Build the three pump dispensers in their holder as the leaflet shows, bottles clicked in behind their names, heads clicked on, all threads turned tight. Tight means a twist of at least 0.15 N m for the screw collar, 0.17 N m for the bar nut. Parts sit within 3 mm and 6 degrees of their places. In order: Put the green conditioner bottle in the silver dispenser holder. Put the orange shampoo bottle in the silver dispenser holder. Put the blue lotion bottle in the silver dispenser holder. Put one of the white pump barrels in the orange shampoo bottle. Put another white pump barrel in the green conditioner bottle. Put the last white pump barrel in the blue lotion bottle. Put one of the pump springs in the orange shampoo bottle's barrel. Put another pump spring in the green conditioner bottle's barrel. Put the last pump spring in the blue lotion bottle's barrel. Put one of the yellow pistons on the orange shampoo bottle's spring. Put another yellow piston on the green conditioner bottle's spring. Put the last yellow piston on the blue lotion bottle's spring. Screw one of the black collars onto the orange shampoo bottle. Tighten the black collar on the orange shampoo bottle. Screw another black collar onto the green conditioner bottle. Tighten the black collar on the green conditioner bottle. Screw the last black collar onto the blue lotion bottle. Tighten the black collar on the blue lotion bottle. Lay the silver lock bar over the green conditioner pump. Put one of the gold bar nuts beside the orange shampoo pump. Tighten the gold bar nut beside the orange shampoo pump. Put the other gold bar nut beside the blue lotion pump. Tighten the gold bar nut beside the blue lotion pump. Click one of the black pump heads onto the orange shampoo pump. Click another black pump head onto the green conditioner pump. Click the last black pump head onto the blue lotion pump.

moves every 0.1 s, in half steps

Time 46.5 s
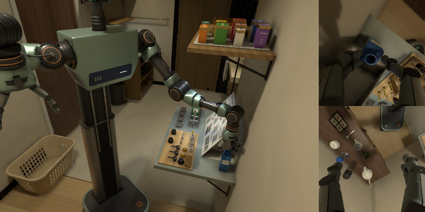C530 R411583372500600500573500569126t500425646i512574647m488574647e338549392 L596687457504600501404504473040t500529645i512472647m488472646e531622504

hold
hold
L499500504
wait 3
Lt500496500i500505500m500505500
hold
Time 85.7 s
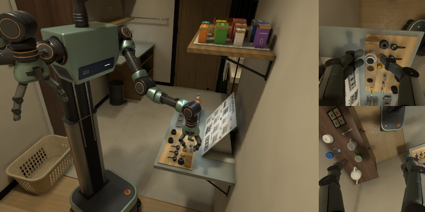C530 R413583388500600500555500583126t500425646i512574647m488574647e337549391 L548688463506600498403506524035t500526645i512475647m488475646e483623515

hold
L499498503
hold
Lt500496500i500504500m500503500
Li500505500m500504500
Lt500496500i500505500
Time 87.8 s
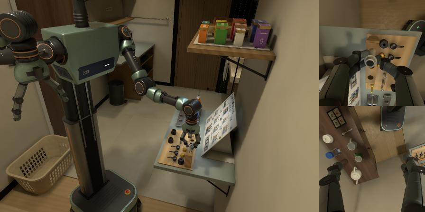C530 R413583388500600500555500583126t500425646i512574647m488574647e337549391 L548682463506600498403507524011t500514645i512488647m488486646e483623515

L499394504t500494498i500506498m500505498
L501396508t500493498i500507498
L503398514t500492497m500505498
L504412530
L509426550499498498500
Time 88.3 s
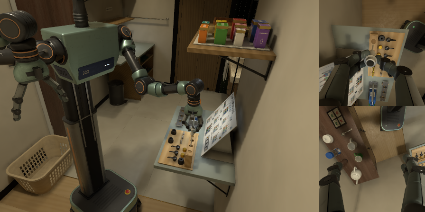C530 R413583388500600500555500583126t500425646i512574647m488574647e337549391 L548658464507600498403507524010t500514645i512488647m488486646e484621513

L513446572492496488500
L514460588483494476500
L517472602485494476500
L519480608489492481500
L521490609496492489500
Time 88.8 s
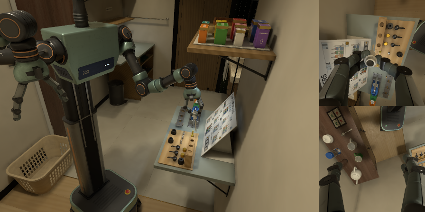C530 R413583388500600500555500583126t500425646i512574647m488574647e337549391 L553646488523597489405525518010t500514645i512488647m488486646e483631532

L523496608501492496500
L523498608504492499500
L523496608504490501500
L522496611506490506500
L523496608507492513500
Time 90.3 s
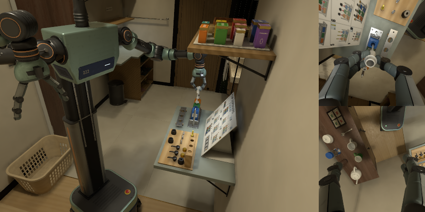C530 R413583388500600500555500583126t500425646i512574647m488574647e337549391 L569649567507600500400507498010t500514645i512488647m488486646e497601606

L503530514
hold
hold
hold
hold
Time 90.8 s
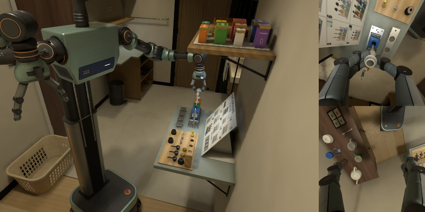C530 R413583388500600500555500583126t500425646i512574647m488574647e337549391 L570653569507600500400507499010t500514645i512488647m488486646e496602606

L496498501
L498514501
L497542499501500502500
L497566499
L497578499
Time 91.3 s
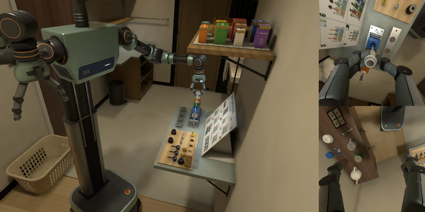C530 R413583388500600500555500583126t500425646i512574647m488574647e337549391 L570661569506600500400506499010t500514645i512488647m488486646e495607603

L498576501
L498572501
L499562503
L498546501
L498534501
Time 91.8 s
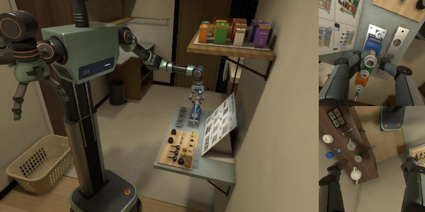C530 R413583388500600500555500583126t500425646i512574647m488574647e337549391 L570679569506600500400506499010t500514645i512488647m488486646e492616597

L498528501
L498522501
hold
L496508501
hold
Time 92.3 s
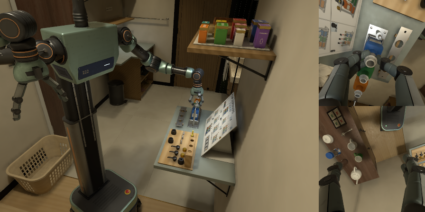C530 R412583388500600500555500583126t500425646i512574647m488574647e337549390 L570682569507600500400507499010t500515645i512489646m488486646e492617595

hold
Lt500496498i500503499m500502499
Lt500499500i500500501m500500501
L496506501t500501500i500498500m500498500
Lt500503500i500497501m500497500
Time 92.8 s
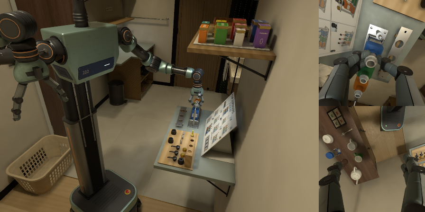C530 R413583388500600500555500583126t500425646i512574647m488574647e337549391 L570682569507600500400507499012t500516645i512489646m488486646e492617595

Lt500504500i500495501m500496500
Lt500508500i500488501m500492500
Lt500508500i500484501
Li500482502m500494500
Lt500502500i500490502
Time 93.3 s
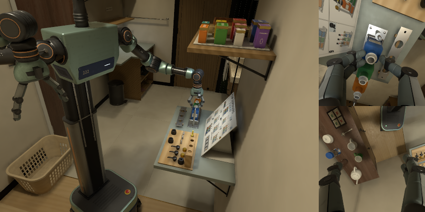C530 R413583388500600500555500583126t500425646i512574647m488574647e337549391 L570683569506600500400506499031t500525645i512476646m488478646e492618595

Li500498501
Li500502500
L497494503i500503500
L499492503
L498492501
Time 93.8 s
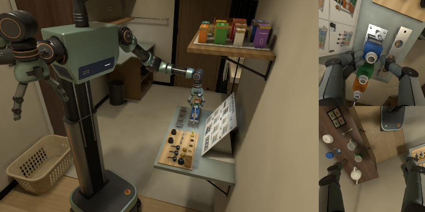C530 R413583388500600500555500583126t500425646i512574647m488574647e337549391 L570683569506600500400506499033t500525645i512475647m488476646e492617595

L497474499
L494444496
L488430483
L475436466
L461462444
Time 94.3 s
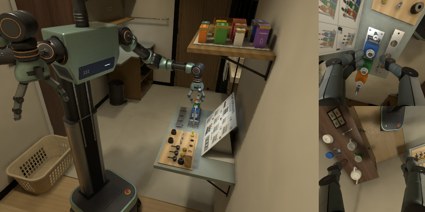C530 R413583388500600500555500583126t500425646i512574647m488574647e337549391 L568671565506600500400506499033t500525645i512475647m488476646e492613599

L450492424
L446522413
L447544415499500503500
L449562422
L454574429
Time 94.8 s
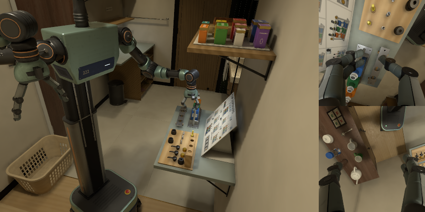C530 R413583388500600500555500583126t500425646i512574647m488574647e337549391 L555678544505600500400505499033t500525645i512475647m488476646e485627587

L459582438
L463588443
L470590456
L480582473500500500500
L490556489
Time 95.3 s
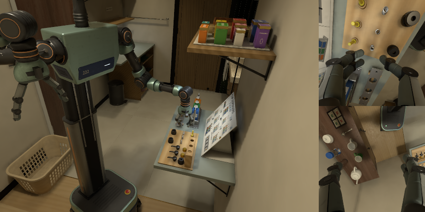C530 R413583388500600500555500583126t500425646i512574647m488574647e337549391 L547700531505600500400505499033t500525645i512475647m488476646e475637571

L497526497
hold
hold
hold
L499516503t500496500i500505500m500504501
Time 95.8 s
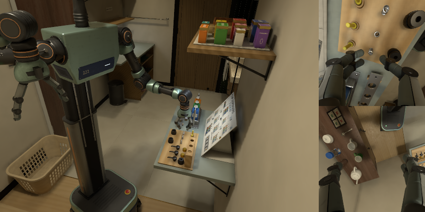C530 R413583388500600500555500583126t500425646i512574647m488574647e337549391 L546703530505600500400505499033t500525645i512475647m488476646e475638569

L501534504
L501540502t500499500i500501500m500500501
L501530502t500495499i500504499m500503499
L499516503t500499500i500501500m500501500
L499504503500500500500
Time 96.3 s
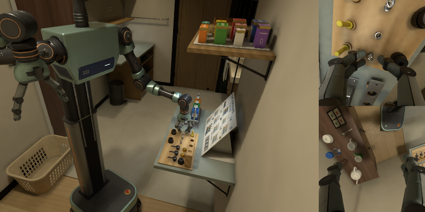C530 R413583388500600500555500583126t500425646i512574647m488574647e337549391 L547711530505600500400505499025t500521645i512480646m488479647e475638567

hold
hold
Lt500496500i500504500m500505500
Li500505500m500506500
Lt500495500i500505500m500506500
Lt500496500i500505500m500506500
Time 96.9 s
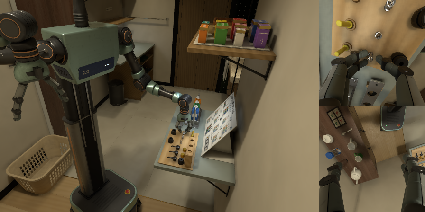C530 R413583388500600500555500583126t500425646i512574647m488574647e337549391 L547711530505600500400505499015t500516645i512485647m488485647e475638567

Lt500496500i500505500m500506500
Lt500496501i500505500m500506500
Lt500496500i500506499m500506499
Lt500495500i500506500m500506500
Li500505500m500505500
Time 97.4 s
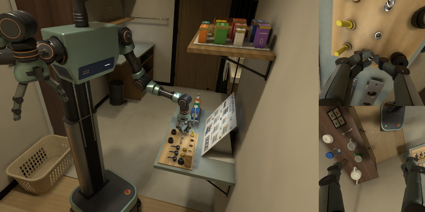C530 R413583388500600500555500583126t500425646i512574647m488574647e337549391 L547711530505600500400505499003t500511646i512491647m488493647e475638567

Lt500497499i500502499m500502499
Lt500494497i500504497m500504497
hold
L499494503t500492497i500505498m500505498
L500466506t500495498i500504499m500503499
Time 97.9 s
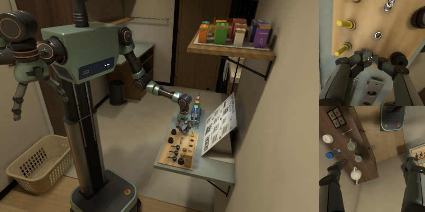C530 R413583388500600500555500583126t500425646i512574647m488574647e337549391 L547710530504600500400505498000t500509645i512492646m488494646e475638567

L503434514
L506412534500496500500
L508412554500490500500t500495498m500504498
L513422572501484502500i500505498m500505498
L518428587501480502500t500494498
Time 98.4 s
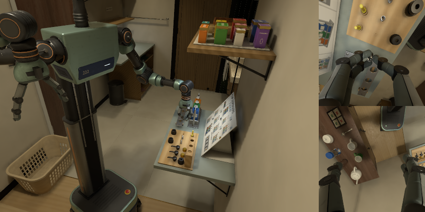C530 R413583388500600500555500583126t500425646i512574647m488574647e337549391 L549690542505600501401505490000t500509645i512491647m488494646e478633582

L521436596498480501500t500495498m500504499
L522444598498480501500t500496499i500504499m500503499
L524450600500480500500t500496498
L531456599500480500500
L540462601500480500500
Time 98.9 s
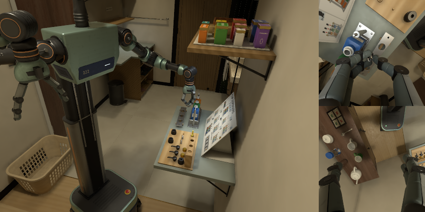C530 R413583388500600500555500583126t500425646i512574647m488574647e337549391 L556677568504600501404505473000t500509645i512491647m488494646e485612607

L545468599500480500500
L552478598500480500500
L557486595500482500500
L563492594502480499500
L563494588502480499500
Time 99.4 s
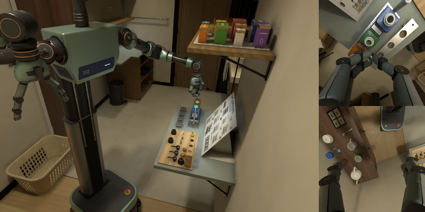C530 R413583388500600500555500583126t500425646i512574647m488574647e337549391 L571672593504600502411504455000t500509645i512491647m488494646e492601611

L552498575502484499500t500495498i500505498m500504498
L541498562501488497500t500494498m500505498
L523498534
L507498513502498499500t500495498m500504499
Lt500496498i500504498m500503499
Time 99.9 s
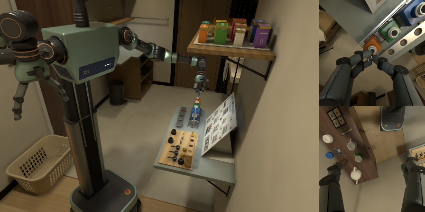C530 R413583388500600500555500583126t500425646i512574647m488574647e337549391 L579672604504600503414505449000t500509645i512492647m488494646e498602604

hold
hold
hold
L497498499
L497498497
hold
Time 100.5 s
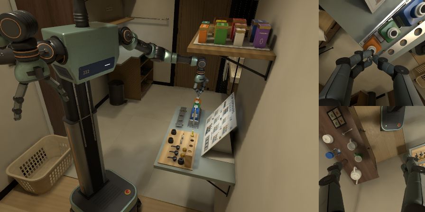C530 R413583388500600500555500583126t500425646i512574647m488574647e337549391 L579672603504600503414505449000t500509645i512492646m488494647e498603604

hold
hold
L496514501
L496532501
L498534501
